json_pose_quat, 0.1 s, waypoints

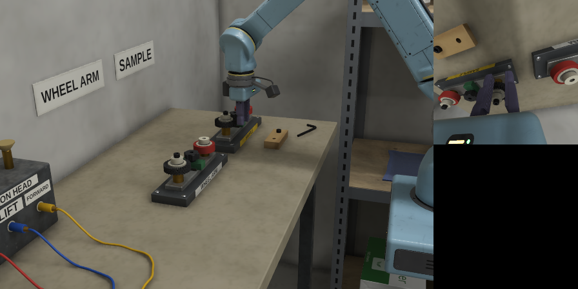R 549 -25 941, 0 0 -100, 12 99 0, 21. Camera 190 1119 1337, 33 -87 -36, -94 -34 -3
{"arm": {"position": [0.549, -0.025, 0.941], "rotation": [0.000, 0.059, 0.998, 0.001], "gripper": 0.021}}

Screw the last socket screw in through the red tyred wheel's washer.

{"arm": {"position": [0.533, -0.048, 0.935], "rotation": [0.000, -0.055, 0.998, -0.002]}}
